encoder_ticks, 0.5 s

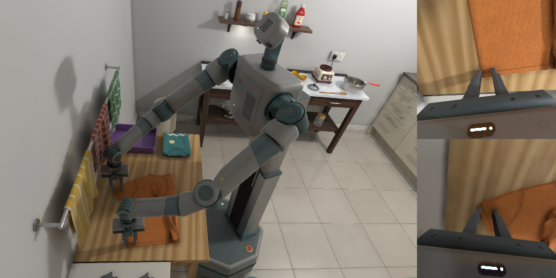R joints 48 12 -59 47 47 -75 -45, 694 -167 21, 0 0 -100, -96 28 0, 34. L joints 54 11 -74 42 59 -69 -74, 703 155 20, 0 0 -100, -96 27 0, 29. Torso joints 945. Base. Camera 811 823 1238, -41 -64 -65, -89 43 13
2595,2187,1376,2587,2585,1193,1540,34,2660,2175,1211,2527,2721,1259,1203,29,945,0,0,2048

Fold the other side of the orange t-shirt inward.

2595,2179,1376,2564,2584,1205,1530,34,2658,2167,1212,2508,2721,1267,1193,29,945,0,0,2048
